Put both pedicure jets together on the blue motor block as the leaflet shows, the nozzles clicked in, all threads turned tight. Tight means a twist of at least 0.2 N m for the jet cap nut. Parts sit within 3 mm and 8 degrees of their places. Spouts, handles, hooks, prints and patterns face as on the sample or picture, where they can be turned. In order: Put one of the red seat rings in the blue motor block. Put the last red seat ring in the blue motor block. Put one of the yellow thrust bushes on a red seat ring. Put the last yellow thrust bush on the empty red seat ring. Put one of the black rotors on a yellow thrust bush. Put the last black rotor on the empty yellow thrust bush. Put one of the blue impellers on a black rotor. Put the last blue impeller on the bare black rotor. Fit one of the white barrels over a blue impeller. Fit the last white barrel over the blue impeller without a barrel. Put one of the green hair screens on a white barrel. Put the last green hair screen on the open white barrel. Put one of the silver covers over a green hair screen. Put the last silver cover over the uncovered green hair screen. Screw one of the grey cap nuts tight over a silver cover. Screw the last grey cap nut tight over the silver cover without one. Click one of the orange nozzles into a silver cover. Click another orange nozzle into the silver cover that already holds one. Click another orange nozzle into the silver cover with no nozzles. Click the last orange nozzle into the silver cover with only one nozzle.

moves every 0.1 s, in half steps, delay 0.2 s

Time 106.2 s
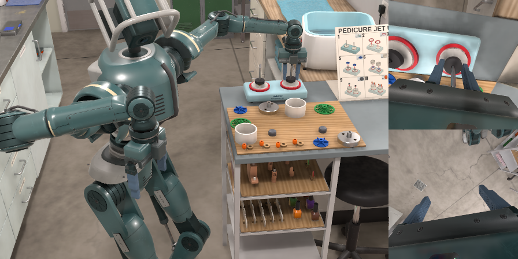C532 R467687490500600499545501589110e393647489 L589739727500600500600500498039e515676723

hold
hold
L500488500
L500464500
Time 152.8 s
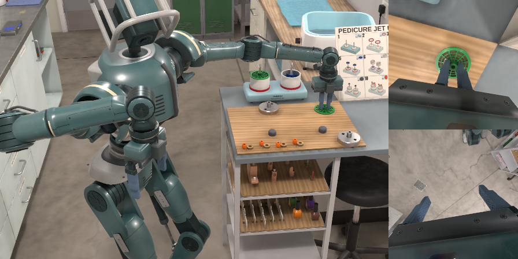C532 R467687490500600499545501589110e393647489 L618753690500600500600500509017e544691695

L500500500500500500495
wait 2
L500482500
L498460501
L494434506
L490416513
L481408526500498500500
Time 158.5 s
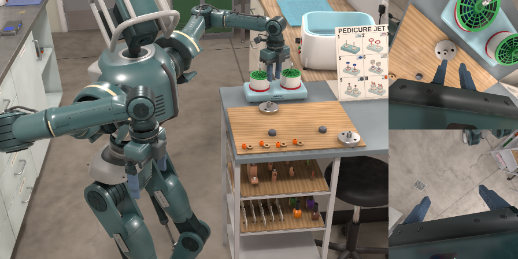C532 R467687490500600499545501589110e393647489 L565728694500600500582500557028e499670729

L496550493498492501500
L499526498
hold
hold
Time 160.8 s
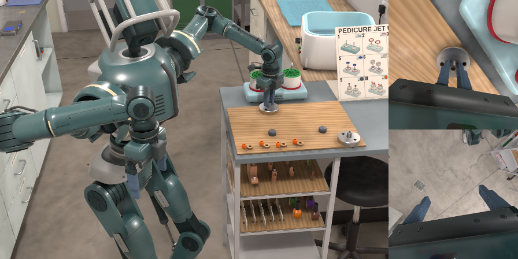C532 R467687490500600499545501589110e393647489 L563748692500600500575500566016e502671728

L499424510500530500500
L496418517500538500500
L494420525500538500500
L493424535500538500500
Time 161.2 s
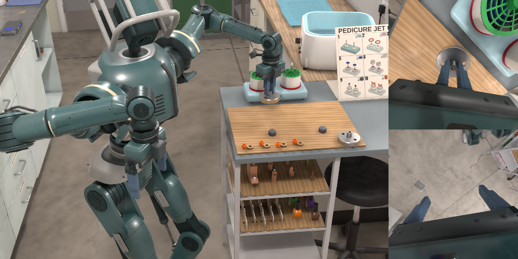C532 R467687490500600499545501589110e393647489 L563733694500600500586500550016e497670729

L491430543500538500500
L489434551500540500500
L489440558502538499500e474504504
L486450565502538499500
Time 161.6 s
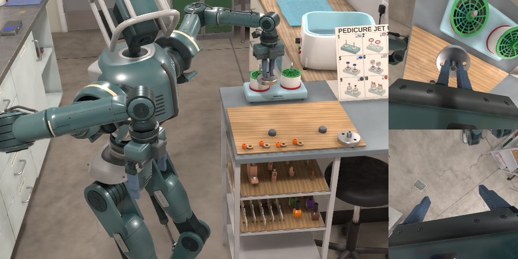C532 R467687490500600499545501589110e393647489 L561717703500600499597500524016e492669730

L485458570500538500500
L484470573501540502500
L485486570503536501500
L490510548502526499500
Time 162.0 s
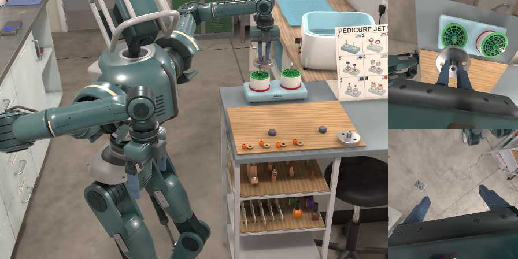C532 R467687490500600499545501589110e393648489 L558708717500600500600500496016e486669731

L495528522500512500500
L500522507500504500500
hold
hold
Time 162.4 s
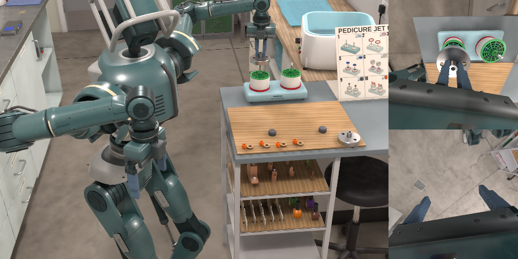C532 R467687490500600499545501589110e393648489 L557711724500600500599500484016e483669731

hold
L500508500
L500516500
L500518500
L500518500
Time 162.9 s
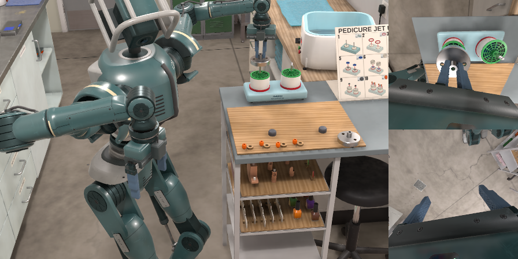C532 R467687490500600499545501589110e393648489 L557713724500600500599500484016e483669731

L500518500
L500522500
L500538500
L500552500
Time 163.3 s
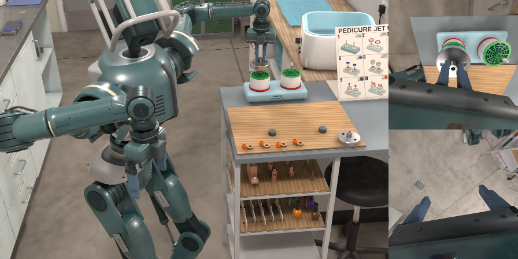C532 R467687490500600499545501589110e393648489 L557717724500600500599500484016e482669731

L500542500e498510501
L500522500
hold
hold
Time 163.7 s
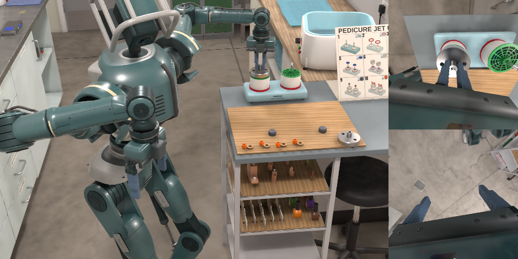C532 R467687490500600499545501589110e393648489 L557725724500600500599500484016e482670731

hold
L500500500500500500510
L500500500500500500509
hold
hold
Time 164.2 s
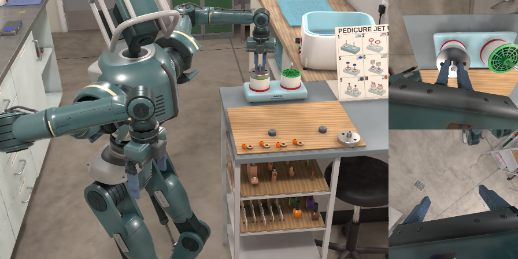C532 R467687490500600499545501589110e393648489 L557726724500600500599500484025e482670731

L502486499
L501462497
L511450484500494500500
L529456463498480501500
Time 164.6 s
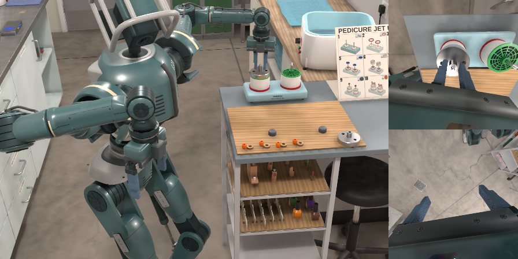C532 R467687490500600499545501589110e393648489 L557722724500600500599500484025e482670731

L545472444496468500503
L554488436496462500500
L555498433496462500500
L553506434496462500500
